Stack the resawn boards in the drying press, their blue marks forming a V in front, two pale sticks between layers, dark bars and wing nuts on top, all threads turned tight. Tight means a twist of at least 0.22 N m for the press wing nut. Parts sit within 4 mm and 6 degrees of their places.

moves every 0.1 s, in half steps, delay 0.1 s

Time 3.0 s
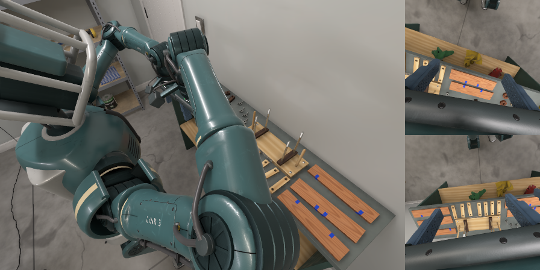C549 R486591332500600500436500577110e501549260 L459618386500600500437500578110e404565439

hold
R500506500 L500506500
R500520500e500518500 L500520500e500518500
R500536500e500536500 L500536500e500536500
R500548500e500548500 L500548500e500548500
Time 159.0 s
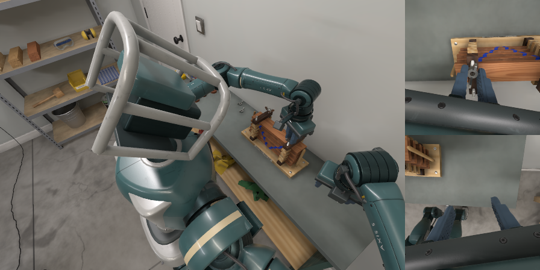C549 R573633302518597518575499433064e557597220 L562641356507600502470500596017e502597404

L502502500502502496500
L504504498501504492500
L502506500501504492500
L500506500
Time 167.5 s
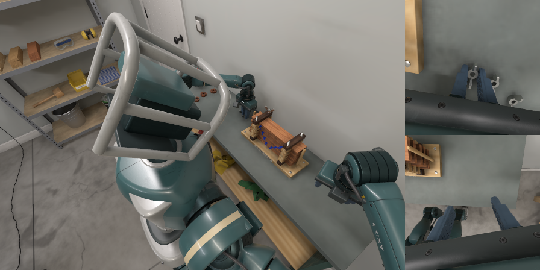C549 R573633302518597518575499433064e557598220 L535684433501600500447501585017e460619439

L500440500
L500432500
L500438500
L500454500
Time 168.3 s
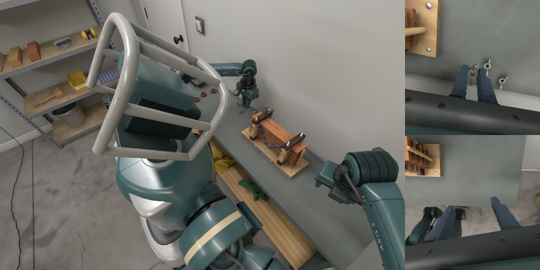C549 R573633302518597518575499433064e557598220 L535666433501600500447500585017e459612439

hold
L500476500
L502448500e504474500
Re500496498 L502418496e504460500
L505402489e510454495
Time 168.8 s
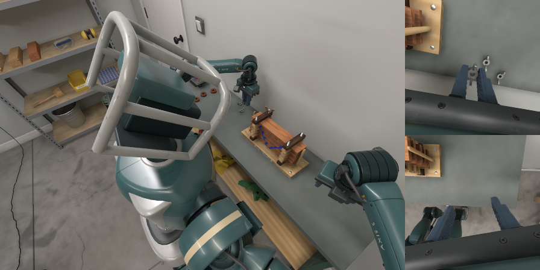C549 R573633302518597518575499433064e557597220 L535659433501600500447500585017e459610439

Re500504498 L510398475500502500500e517456492
L516402456500504500500
L528424431500508498500
L534456410500510498500
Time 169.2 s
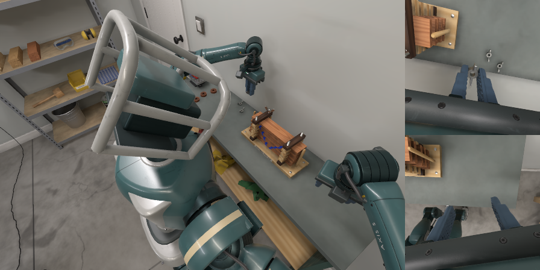C549 R573633302518597518575499433064e557597220 L538638427501600500449500586017e463600438

L539478398500510498500
L540488394502510498500
L540496394502510498500
L540502394500510498500
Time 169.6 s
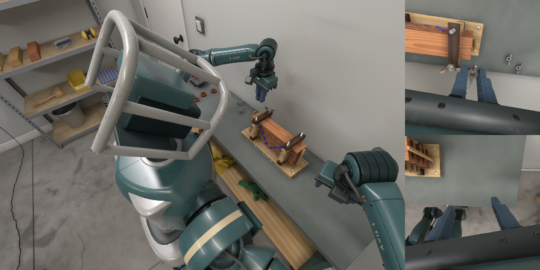C549 R573633302518597518575499433064e557597220 L545634405503600501456500590017e474597432

L540508394500510498500
L540510394500510498500
L540514394500512498500
L540516396500512498500
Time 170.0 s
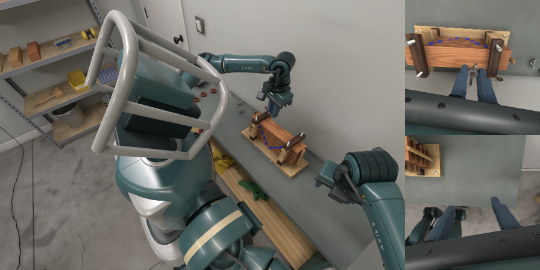C549 R573633302518597518575499433064e557597220 L553635382504600501463500593017e487596423

L539520398502510496500
L537520404502508496500
L529518421500508498500
L521514444500506498500
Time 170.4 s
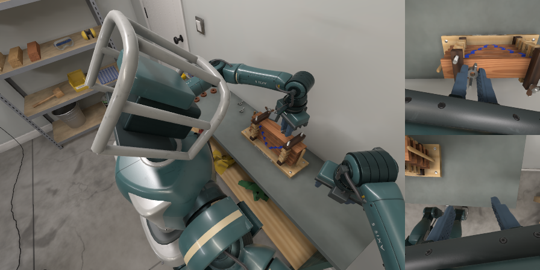C549 R573633302518597518575499433064e557597220 L560639361505600502470500595017e499597409

L511508471
hold
L500500500498500500500
hold
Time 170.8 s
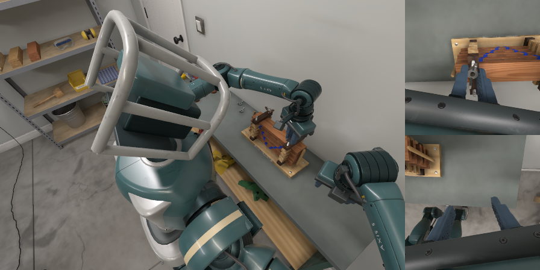C549 R573633302518597518575499433064e557597220 L562641355506600501471500596017e502598404

hold
L500500502
L498502504502502500500
L498504502
L498506500
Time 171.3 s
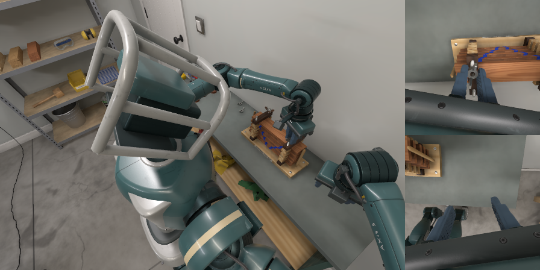C549 R573633302518597518575499433064e557597220 L562641356506600501472500596017e502598404

L500510500
L500514500
L500516500
hold
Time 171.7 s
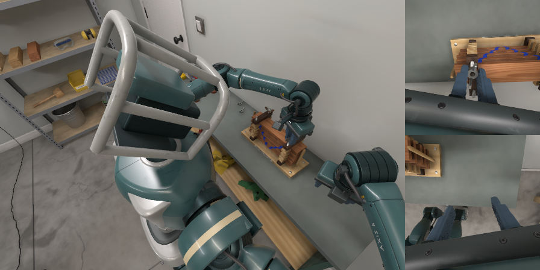C549 R573633302518597518575499433064e557597220 L562642356507600501472500596017e502598404

hold
L500504500
L500496500
L500494500
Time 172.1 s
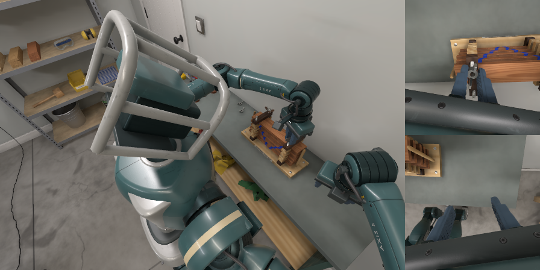C549 R573633302518597518575499433064e557597220 L562642356506600502472500596017e502598404

hold
hold
L500498500
hold
hold
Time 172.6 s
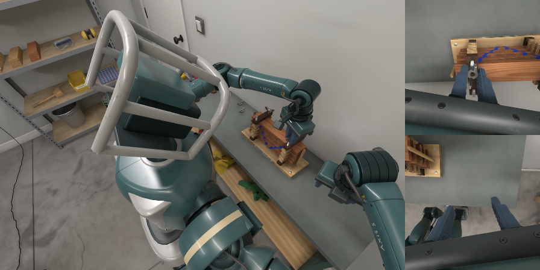C549 R573633302518597518575499433064e557597220 L562641356506600501472500596017e502598404

L500502498500498498500
L500502496500496498500
L498504496
L500504498
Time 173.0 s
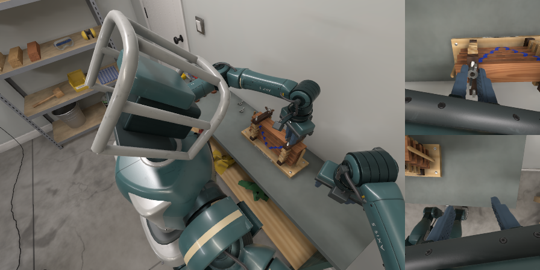C549 R573633302518597518575499433064e557597220 L562641355507600502471501596017e502598404

L500510500
L500514500
L500514500
hold
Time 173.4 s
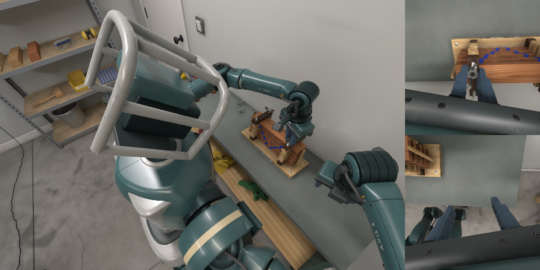C549 R573633302518597518575499433064e557597220 L562642355508600501470501596017e502598404

hold
L500504500
L500494500
L500492500500500500500
hold
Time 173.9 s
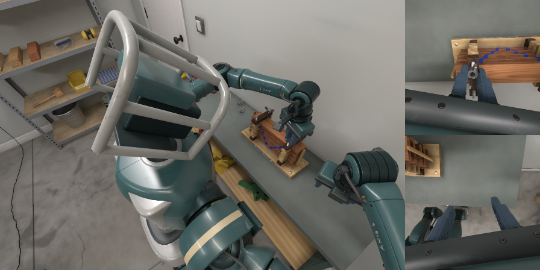C549 R573633302518597518575499433064e557597220 L562641355507600501471501596017e502598404

L498498500
hold
L500500500
L502502502
L504504502502502500500
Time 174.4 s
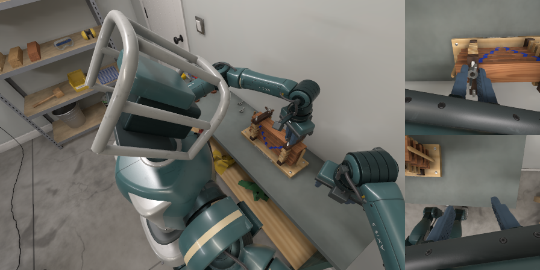C549 R573633302518597518575499433064e557597220 L562641355507600501470501596017e502597404

hold
L502504500
L500510500
L500516500
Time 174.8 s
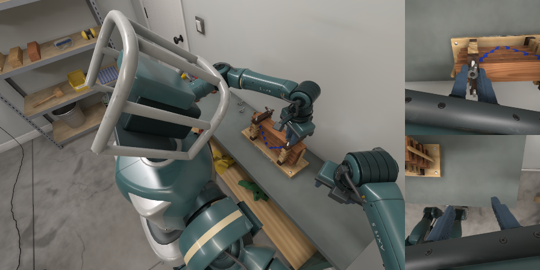C549 R573633302518597518575499433064e557597220 L562642355507600502471500596017e502598404

L500514500
hold
hold
L498504500
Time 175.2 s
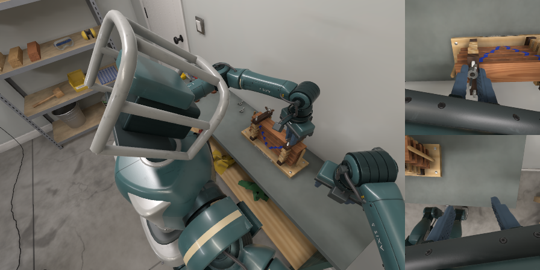C549 R573633302518597518575499433064e557597220 L562642355508600502471500596017e502598404

L498494500
L500492500
hold
hold
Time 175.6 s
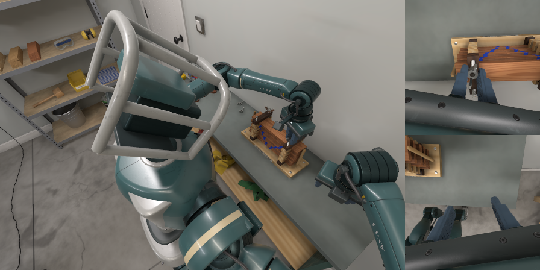C549 R573633302518597518575499433064e557597220 L562641355507600502471500596017e502597404

hold
L496500500
L494502501500498498500
L496504502
L498506502
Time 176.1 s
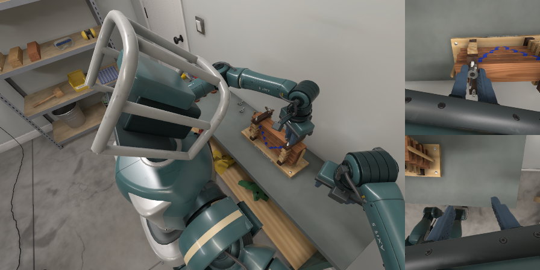C549 R573633302518597518575499433064e557597220 L562641355508600502471500596017e502597404

L500510500
L500514498
L500514500
hold
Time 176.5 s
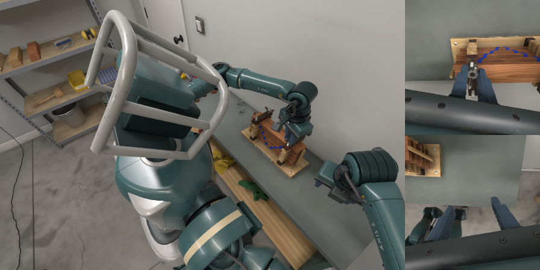C549 R573633302518597518575499433064e557597220 L562642356509600502470500596017e502598405

hold
L500502500
L500494500
L500492500
L500492498
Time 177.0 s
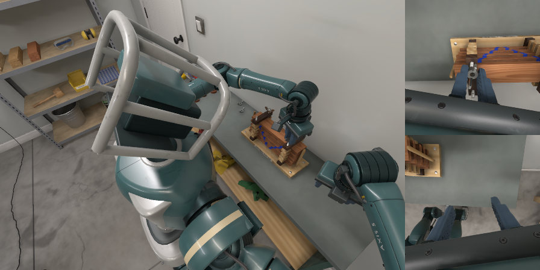C549 R573633302518597518575499433064e557597220 L562641356508600502470500596017e502598405

hold
hold
L502502498
L504504496
L502506498
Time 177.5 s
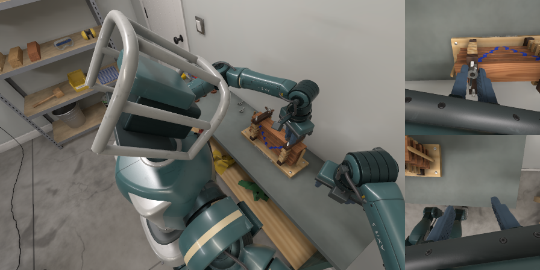C549 R573633302518597518575499433064e557597220 L562641355508600502471500596017e502597405

L500506500
L500510500
L500514500
L500514500
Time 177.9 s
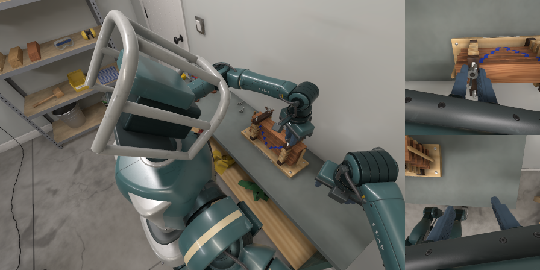C549 R573633302518597518575499433064e557597220 L562642355508600502471500596017e502598404

hold
hold
L500504500
L500494500
L500492500
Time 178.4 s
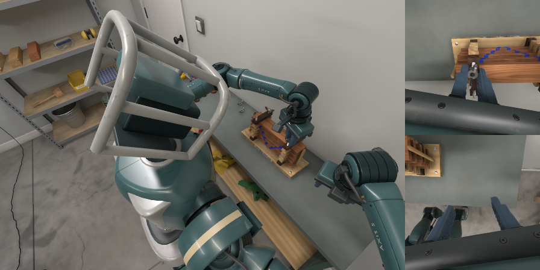C549 R573633302518597518575499433064e557597220 L562642355508600502470500596017e502598404

hold
hold
hold
L500500502
L502500504
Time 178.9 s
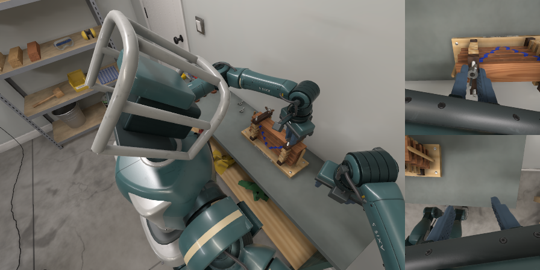C549 R573633302518597518575499433064e557597220 L562641355508600502471500596017e502597404

L502502504
L500506502
L500512500
L500514500
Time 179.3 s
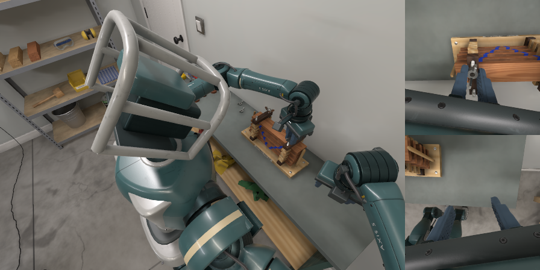C549 R573633302518597518575499433064e557597220 L562642356508600502471500596017e502598404

L500512500
hold
hold
L500502500
L500492500
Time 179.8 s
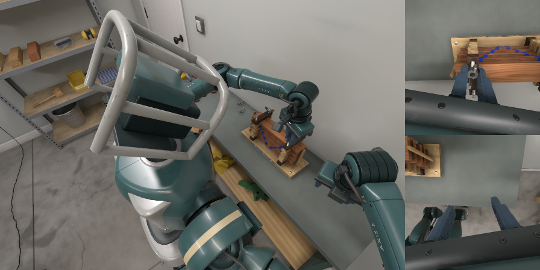C549 R573633302518597518575499433064e557597220 L562642356509600502470500596017e502598405

L500490500
hold
hold
hold
L498502498
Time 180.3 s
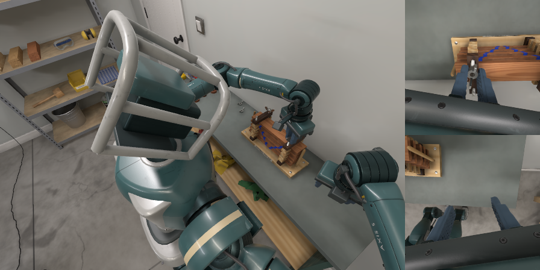C549 R573633302518597518575499433064e557597220 L562641356508600502470500596017e502597404

L494502497502498500500
L496504498
L498506500
L500512500
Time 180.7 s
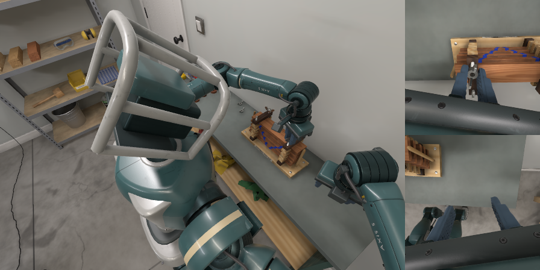C549 R573633302518597518575499433064e557597220 L561641355508600503470499595017e502597404

L500514500
L500510500
hold
hold
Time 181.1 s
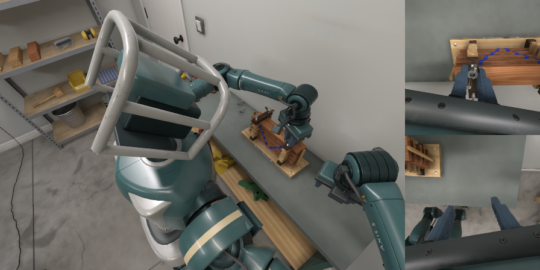C549 R573633302518597518575499433064e557597220 L561644355508600503470500595017e502598405

hold
L502508502500502500500
L502516502
L502518502
L502514502
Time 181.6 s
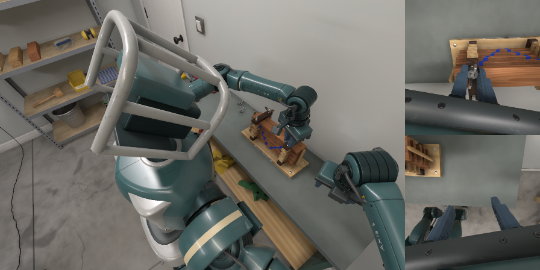C549 R573633302518597518575499433064e557597220 L562646355508600503471500596017e502599405

L502508502498500500500
hold
hold
L502506502500500500513
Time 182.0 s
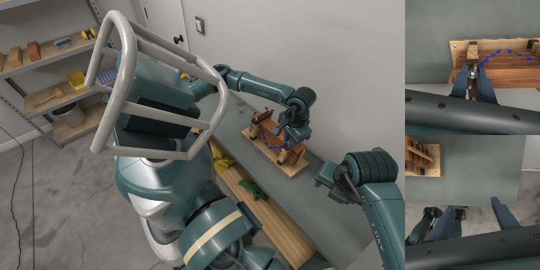C549 R573633302518597518575499433064e557597220 L562646355508600502471500596017e502600405

hold
hold
hold
L500488500
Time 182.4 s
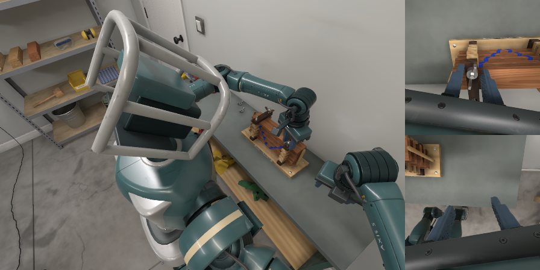C549 R573633302518597518575499433064e557597220 L562647355508600502471500596030e502600405

L498466504
L494442517500498498500
L488426539
L480432566502498496503
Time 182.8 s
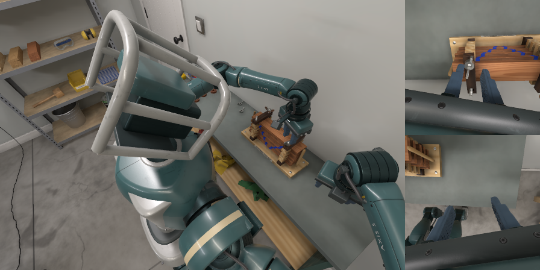C549 R573633302518597518575499433064e557597220 L561639358509600502470500595030e501597406

L472456589502496496500
L468480604502494496500
L466498608502494496500
L468510605502494496500
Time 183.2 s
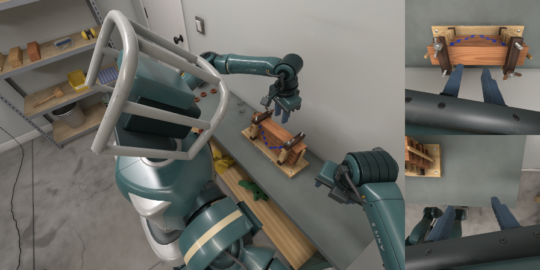C549 R573633302518597518575499433064e557597220 L556630377512599504467501594033e491593417

L468518605504494496500
L468524604504496496500
L468530604502496496500e428516547
L467536602502494496500
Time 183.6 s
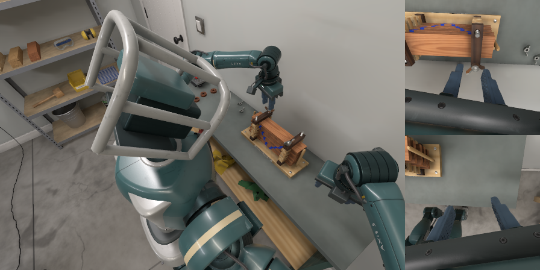C549 R573633302518597518575499433064e557597220 L549634399516599506464500593033e478597430

L469542599502494496500
L471548597502496496500
L471552595502496496500
L471556593504494496500
